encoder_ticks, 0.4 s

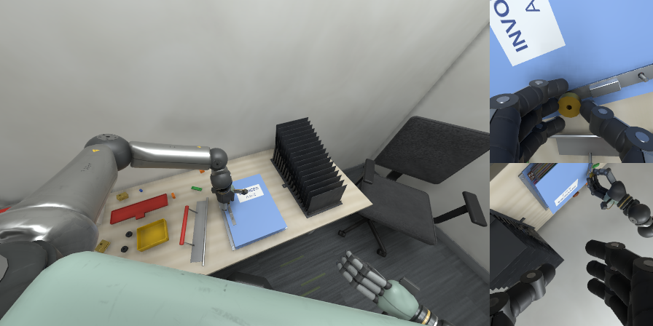R joints -15 97 -80 129 53 27 -8, 272 -276 240, 68 69 -26, -41 65 64, 32, tips 0 -26 145, 23 23 147, 0 24 147, -23 24 146. L joints 71 35 -101 103 -69 -26 159, 467 158 85, 12 2 -99, -99 -7 -12, 19, tips 0 17 144, 23 -12 145, 0 -20 147, -23 -13 145. Torso joints 853. Base. Head 10 50. Camera 129 12 796, 63 11 -77, 17 -98 0
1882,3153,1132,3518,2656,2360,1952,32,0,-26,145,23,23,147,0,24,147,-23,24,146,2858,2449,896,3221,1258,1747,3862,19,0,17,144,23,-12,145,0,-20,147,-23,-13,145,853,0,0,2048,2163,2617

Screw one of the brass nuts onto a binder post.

1882,3153,1132,3518,2656,2361,1953,32,0,-26,145,23,23,146,0,23,147,-23,24,146,2853,2449,894,3216,1264,1744,3856,4,0,10,142,23,-12,145,0,-7,143,-23,-13,145,853,0,0,2048,2162,2616
